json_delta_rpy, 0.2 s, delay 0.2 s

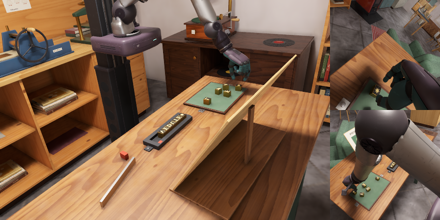R 599 110 70, 0 0 -100, 99 14 0, 20, tips 15 22 124, 15 71 125, 6 43 74, -10 40 66, -21 39 59. Base. Camera 1025 -912 528, -57 67 -48, 79 61 -9

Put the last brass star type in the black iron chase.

{"arm": {"position": {"x": 0.5, "y": 0.0, "z": -7.8}, "rotation": {"roll": -0.1, "pitch": 0.1, "yaw": 0.5}, "grip": 0.20}}
